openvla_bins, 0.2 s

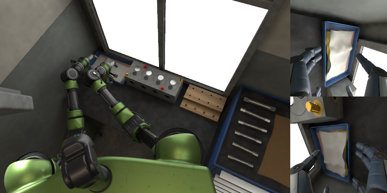R -198 -138 1368, 23 9 97, -39 92 1, 89, tips 0 -54 146, 12 52 147, -12 52 147. L -326 -195 1402, 25 -8 96, 34 -93 -16, 88, tips 0 53 146, 12 -51 147, -12 -52 147. Base. Camera 1247, -7 -44 -90

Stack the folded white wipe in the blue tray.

128 133 114 127 128 128 252 128 121 128 128 134 128 128 134 128 125 133 115 123 127 128 255 128 136 128 128 119 128 128 120 128 128 128 128
